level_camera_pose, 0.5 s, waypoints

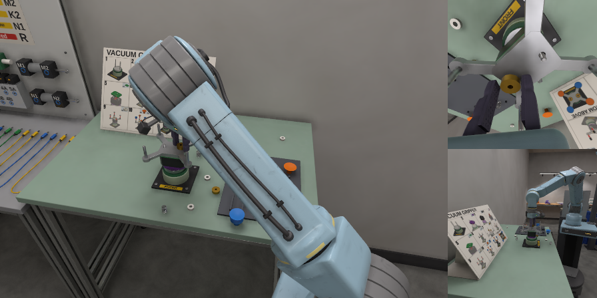R -126 513 673, -1 100 1, -76 -2 65, 31. Base. Camera 651, 1 62 78, 100 -2 0
R469628418499600501424498565031 B500500500

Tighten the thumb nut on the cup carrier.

R468628414499600500408499461031
